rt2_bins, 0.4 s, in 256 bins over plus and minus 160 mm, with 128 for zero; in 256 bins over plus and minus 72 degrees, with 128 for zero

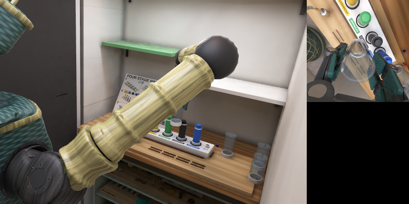R 787 -297 1078, 0 0 -100, 61 -79 0, 54. Base. Camera -314 -626 1479, 87 36 -33, 41 -91 9

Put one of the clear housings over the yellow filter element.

0 161 201 154 127 128 148 154 128 128 128
